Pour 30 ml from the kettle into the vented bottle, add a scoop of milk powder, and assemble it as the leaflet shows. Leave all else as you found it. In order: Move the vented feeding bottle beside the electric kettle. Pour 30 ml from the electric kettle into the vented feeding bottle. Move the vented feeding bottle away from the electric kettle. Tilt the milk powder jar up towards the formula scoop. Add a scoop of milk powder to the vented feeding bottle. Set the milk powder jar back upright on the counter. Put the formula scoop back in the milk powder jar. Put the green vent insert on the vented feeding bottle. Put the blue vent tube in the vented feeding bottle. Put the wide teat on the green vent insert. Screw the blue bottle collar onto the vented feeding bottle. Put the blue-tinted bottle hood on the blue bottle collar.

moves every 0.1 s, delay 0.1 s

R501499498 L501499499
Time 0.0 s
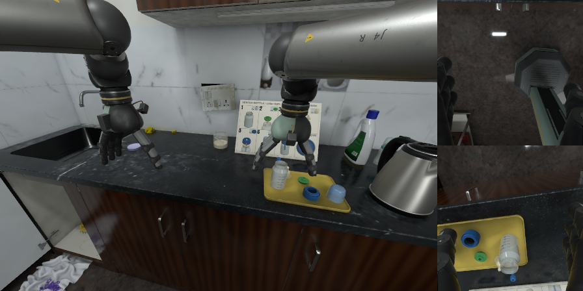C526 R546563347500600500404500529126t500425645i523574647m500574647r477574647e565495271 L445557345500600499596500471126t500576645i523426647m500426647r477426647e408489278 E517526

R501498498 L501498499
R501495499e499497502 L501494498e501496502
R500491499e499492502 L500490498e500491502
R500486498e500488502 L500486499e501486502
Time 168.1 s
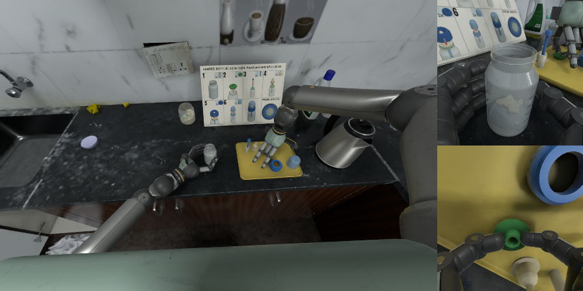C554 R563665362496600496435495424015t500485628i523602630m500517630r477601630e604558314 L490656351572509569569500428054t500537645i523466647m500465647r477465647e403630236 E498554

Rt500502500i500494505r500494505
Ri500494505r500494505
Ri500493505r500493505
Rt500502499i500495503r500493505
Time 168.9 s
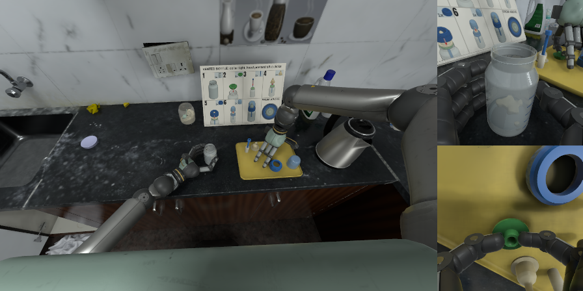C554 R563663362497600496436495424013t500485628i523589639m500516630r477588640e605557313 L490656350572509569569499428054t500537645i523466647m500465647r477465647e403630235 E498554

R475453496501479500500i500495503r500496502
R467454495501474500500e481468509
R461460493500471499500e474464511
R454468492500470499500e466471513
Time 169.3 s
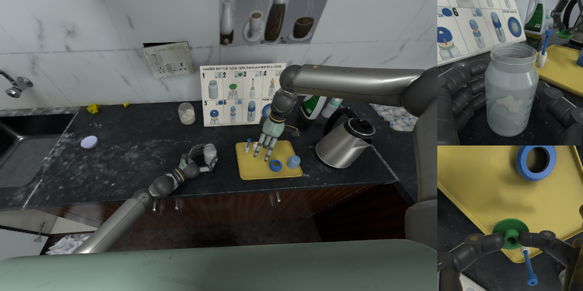C554 R553645361497600497459496409013t500485628i523583642m500516630r477584642e602545315 L490656351572509569569500428054t500537645i523466647m500465647r477465647e403630236 E498554

R449479491500471500500e462483514
R446489491500471500500
R444496491500471500500
R444498491499472500500
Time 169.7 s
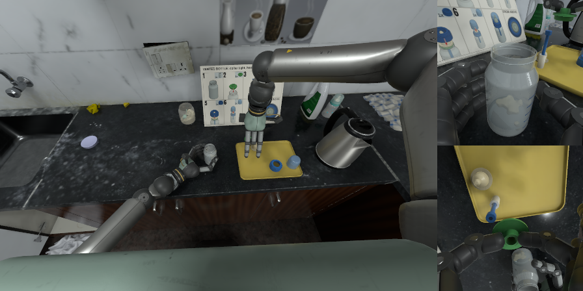C554 R531635358500600496504496400013t500485628i523582643m500516630r477583643e587536320 L490656351572509569569499428054t500537645i523466647m500465647r477465647e403630236 E498554

R443499490499471500500
R444499490500471500500
R445499490500472500500
R455499492500477500500e453495498
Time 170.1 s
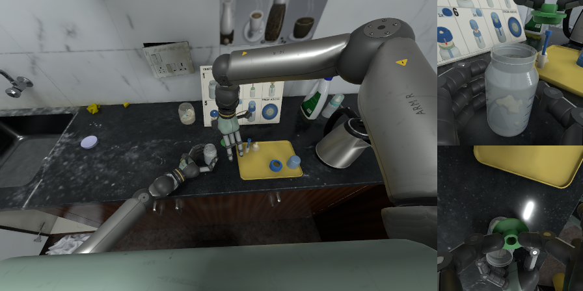C554 R506635354503600496547495412013t500485628i523582643m500516630r477583643e564535324 L490656350572509569569499428054t500537645i523466647m500465647r477465647e403630235 E498554

R465500494500482501500e463497497
R481499497500490501500
hold
hold
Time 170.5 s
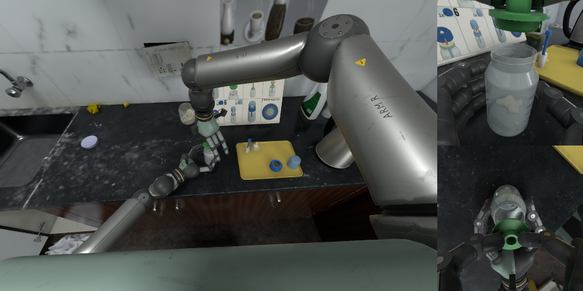C554 R491635352504600496569494428013t500485628i523582643m500516630r477583643e549534323 L490656351572509569569499428054t500537645i523466647m500465647r477465647e404630236 E498554

R502499499
hold
hold
R502499499
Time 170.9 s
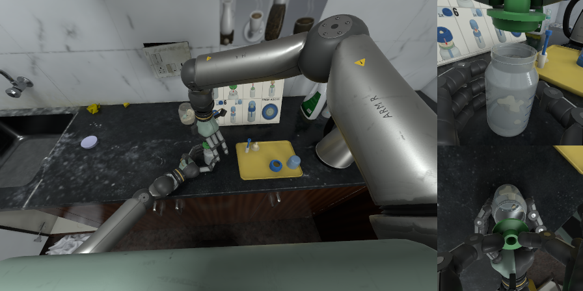C554 R490635352503600496569495428013t500485628i523582643m500516630r477583643e549534323 L490656350572509569569499428054t500537645i523466647m500465647r477465647e404630236 E498554

hold
hold
hold
hold
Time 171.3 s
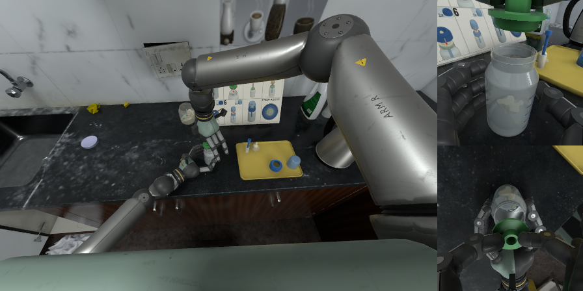C554 R491635352503600496569495428013t500485628i523582643m500516630r477583643e549534323 L490656350572509569569499428054t500537645i523466647m500465647r477465647e404630236 E498554

hold
hold
hold
R503503501
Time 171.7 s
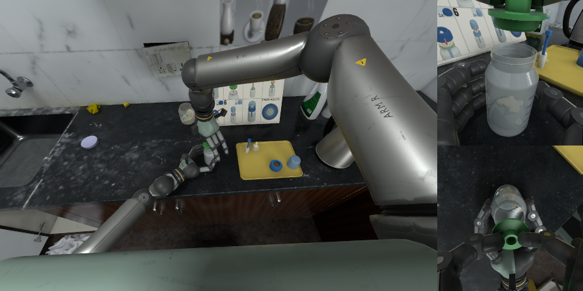C554 R491635352503600496569495428013t500485628i523582643m500516630r477583643e549534323 L490656350572509569569499428054t500537645i523466647m500465647r477465647e404630236 E498554

R505506503
R504509503
R503510501
R502509499
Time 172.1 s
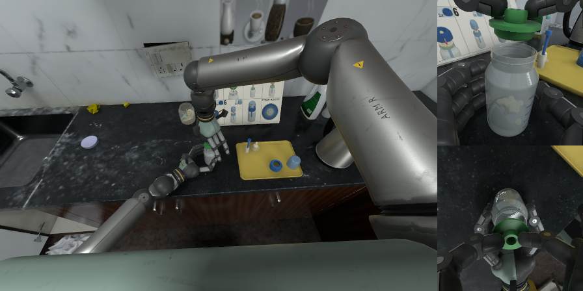C554 R492637353503600496569495427013t500485628i523582643m500516630r477583643e549535324 L490656350572509569569499428054t500537645i523466647m500465647r477465647e404630236 E498554

R502505499
R501502499
R501500499
hold
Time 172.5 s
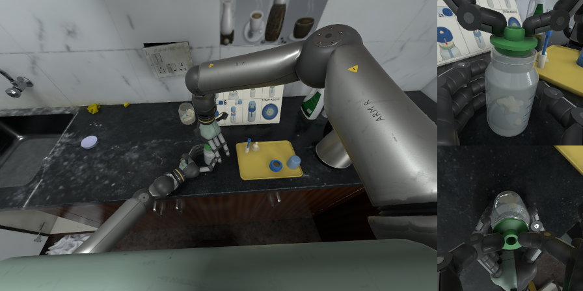C554 R492640353503600496569495428013t500485628i523582643m500516630r477583643e549537324 L490656350572509569569499428054t500537645i523466647m500465647r477465647e404630236 E498554

hold
R501500499
R501502499
R501503499
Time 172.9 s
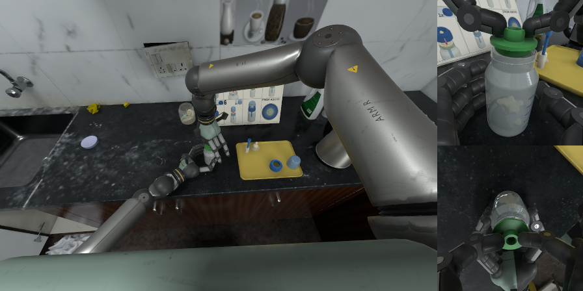C554 R492640353503600496569495428013t500485628i523582643m500516630r477583643e549537324 L490656350572509569569499428054t500537645i523466647m500465647r477465647e404630236 E498554

R501503499
R501503499t500502499m500496498
R501504499
hold
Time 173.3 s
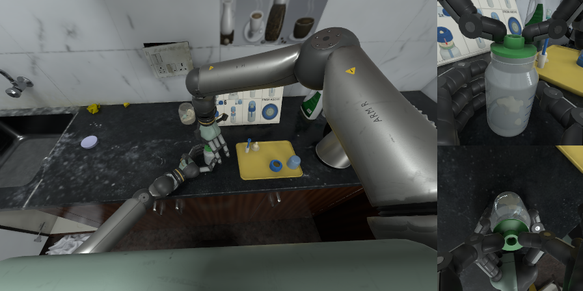C554 R492642353504600496569495428013t500485628i523582643m500516630r477583643e549539324 L490656351572509569569499428054t500537645i523466647m500465647r477465647e404630236 E498554

R501498499m500496499
Rt500502500
hold
hold
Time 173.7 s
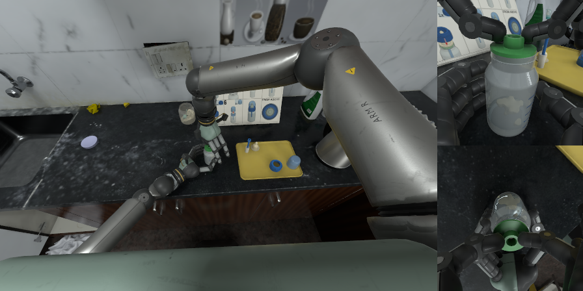C554 R492642353503600496569495428013t500485628i523582643m500516630r477583643e549538324 L490656351572509569569499428054t500537645i523466647m500465647r477465647e404630236 E498554

hold
hold
Rm500497499
Rt500501500m500499500
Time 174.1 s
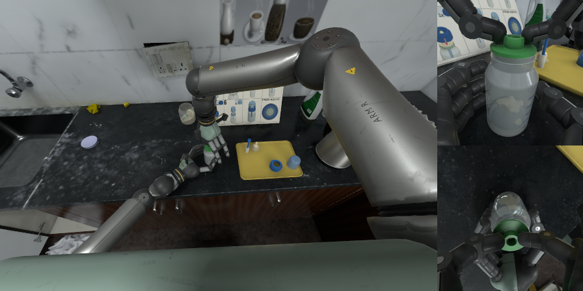C554 R492642353503600496569495428013t500485628i523582643m500516630r477583643e549538324 L490656350572509569569499428054t500537645i523466647m500465647r477465647e404630236 E498554

Rt500499500m500501500
hold
Rt500498500m500501500
Rt500498500m500501500
